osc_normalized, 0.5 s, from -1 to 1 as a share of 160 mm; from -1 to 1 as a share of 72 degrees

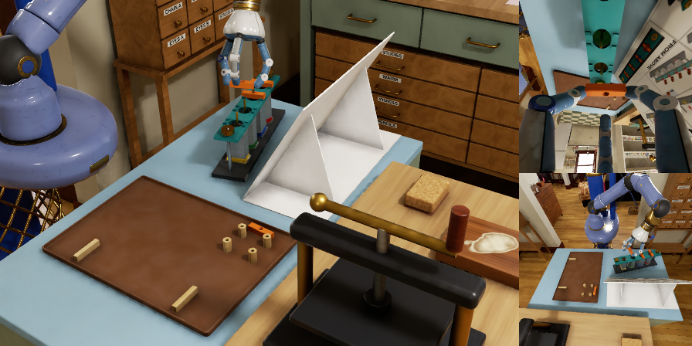R 477 259 1012, 16 -46 -88, 96 -12 24, 55, tips 0 -39 147, 33 20 147, -26 14 145. Base. Camera 1264 -802 1660, -48 68 -56, 83 56 -3

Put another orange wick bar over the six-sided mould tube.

[-0.081, 0.120, -0.263, -0.005, 0.000, -0.037, 0.50, 0.000, 0.007, -0.003, -0.006, -0.006, -0.002, 0.009, -0.001, -0.003, 0.000, 0.000, 0.000]
